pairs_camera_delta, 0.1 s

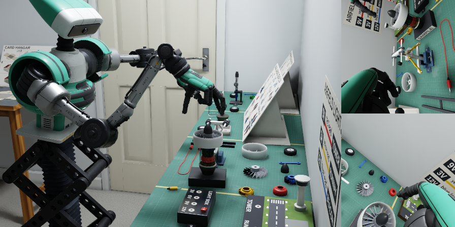R 103 -11 1293, 7 95 31, 98 -1 -19, 96, tips 15 -12 123, 23 102 126, 6 106 126, -10 40 66, -21 40 59. L 98 -62 1629, 51 76 41, -39 -23 89, 10, tips 17 -29 106, 18 -65 108, 6 -43 74, -10 -40 66, -22 -39 60. Base. Camera 617, -2 -96 -29

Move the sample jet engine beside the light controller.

R: position x=+3 y=+0 z=-1 rotation rx=-0.3 ry=+0.8 rz=+0.7 thumb thumb_x=+0 thumb_y=+0 thumb_z=+0 index index_x=+0 index_y=+4 index_z=-2 middle middle_x=+0 middle_y=+0 middle_z=+0 ring ring_x=+0 ring_y=-1 ring_z=-1 little little_x=+0 little_y=+0 little_z=+0 | L: position x=-3 y=-16 z=+9 rotation rx=-3.8 ry=-7.5 rz=+2.7 grip=+1 thumb thumb_x=+0 thumb_y=+0 thumb_z=+0 index index_x=+0 index_y=+0 index_z=+0 middle middle_x=+0 middle_y=+0 middle_z=+0 ring ring_x=+0 ring_y=+0 ring_z=+0 little little_x=+0 little_y=+0 little_z=+0 | base forward=+0 left=+0 turn_left=+0.0
